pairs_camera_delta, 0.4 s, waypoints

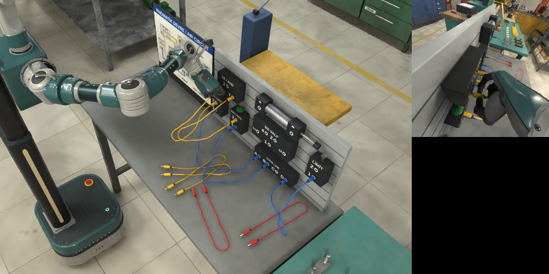R 44 -176 1556, 28 41 87, 57 66 -49, 1, tips 18 35 106, 24 56 109, 7 45 62, -10 43 56, -22 42 51. Base. Camera 1277, 0 -67 -74

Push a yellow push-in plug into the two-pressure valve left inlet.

position x=+2 y=-6 z=+3 rotation rx=+0.0 ry=-0.1 rz=-0.2 grip=-1 thumb thumb_x=+3 thumb_y=+20 thumb_z=-12 index index_x=-1 index_y=-18 index_z=-14 middle middle_x=+0 middle_y=-1 middle_z=+0 ring ring_x=+0 ring_y=+0 ring_z=+0 little little_x=+1 little_y=-1 little_z=+1 | base forward=+0 left=+0 turn_left=+0.1
